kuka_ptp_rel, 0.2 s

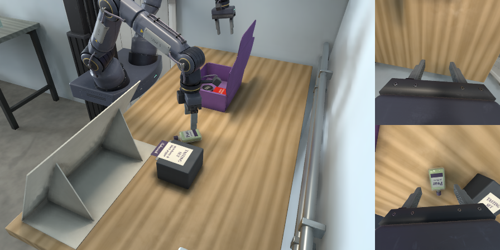R joints 0 37 -18 73 -10 67 -47, 549 -340 863, 0 0 -100, 60 -80 0, 80. L joints 14 11 7 97 -23 60 -89, 462 327 940, 19 0 -98, -98 -1 -19, 60. Torso joints 406. Base. Camera 853 -1066 1459, -31 72 -62, 92 40 0

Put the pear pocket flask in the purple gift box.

R: PTP_REL {A1 1.59, A2 2.76, A3 0.28, A4 2.33, A5 0.16, A6 -5.38, A7 -0.08}
L: PTP_REL {A1 0.03, A2 -0.07, A3 -0.01, A4 0.07, A5 0.02, A6 -0.04, A7 -0.04}
